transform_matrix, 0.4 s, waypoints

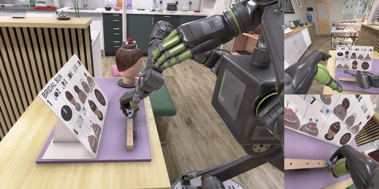R 472 -81 802, -7 -12 -99, 87 -49 -1, 9, tips 15 30 124, 15 64 125, 6 44 74, -10 40 66, -21 39 60. L 358 150 1139, 30 -53 -80, -92 -37 -10, 96, tips 15 12 123, 21 -106 124, 4 -106 125, -13 -107 122, -28 -104 102. Base. Camera 471 631 1285, -6 -88 -47, -100 5 3
right matrix: 0.482 0.873 -0.075 0.472 0.864 -0.488 -0.120 -0.081 -0.141 -0.007 -0.990 0.802; gripper: 0.009; thumb: 0.015 0.030 0.124; index: 0.015 0.064 0.125; middle: 0.006 0.044 0.074; ring: -0.010 0.040 0.066; little: -0.021 0.039 0.060
left matrix: 0.243 -0.922 0.302 0.358 -0.764 -0.373 -0.526 0.150 0.598 -0.103 -0.795 1.139; gripper: 0.096; thumb: 0.015 0.012 0.123; index: 0.021 -0.106 0.124; middle: 0.004 -0.106 0.125; ring: -0.013 -0.107 0.122; little: -0.028 -0.104 0.102
base: 0.000 0.000 0.000

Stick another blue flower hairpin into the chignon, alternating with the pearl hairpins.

right matrix: 0.483 0.873 -0.075 0.472 0.864 -0.488 -0.120 -0.081 -0.141 -0.007 -0.990 0.802; gripper: 0.005; thumb: 0.015 0.031 0.124; index: 0.015 0.060 0.125; middle: 0.006 0.043 0.073
left matrix: 0.242 -0.922 0.303 0.358 -0.764 -0.373 -0.526 0.150 0.598 -0.104 -0.795 1.139
